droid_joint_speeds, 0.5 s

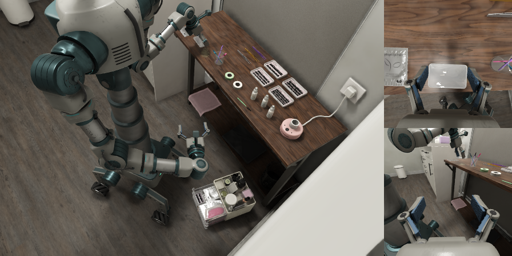R joints 14 6 -30 67 95 -93 72, 294 61 784, -50 86 -10, 86 50 6, 96. L joints -13 -10 73 128 19 -87 165, 126 567 811, 30 37 -88, 78 -63 1, 84. Torso joints 410. Base. Camera 535 -558 1772, -20 51 -84, 91 41 3

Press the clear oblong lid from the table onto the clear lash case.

[-0.18, 0.15, 0.23, 0.21, -0.09, 0.42, 0.25, 0.00, -0.34, -0.23, 0.02, 0.19, 0.61, 0.11, -0.57, 0.18, 0.002, 0.000, 0.000, 0.000]
